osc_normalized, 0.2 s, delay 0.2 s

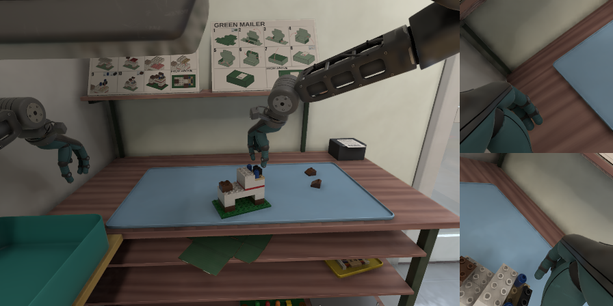R 381 -287 145, -1 0 -100, 95 31 -1, 31, tips 15 15 124, 15 78 126, 7 44 74, -10 40 66. L 386 246 127, 0 0 -100, -100 5 0, 43, tips 15 -18 124, 24 -76 125, 7 -76 125, -10 -40 66. Base. Camera -257 -168 399, 94 -5 -34, -7 -100 -3

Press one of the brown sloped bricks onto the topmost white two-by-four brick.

[-0.001, 0.000, 0.072, 0.000, 0.000, 0.000, 0.35, 0.000, 0.000, 0.000, 0.000, 0.000, 0.000, 0.000, 0.000, 0.000, 0.000, 0.000, 0.000, 0.000, 0.000, 0.000, 0.000, 0.000, 0.000, 0.11, 0.000, 0.000, 0.000, 0.000, 0.000, 0.000, 0.000, 0.000, 0.000, 0.000, 0.000, 0.000, 0.000, 0.000, 0.000]
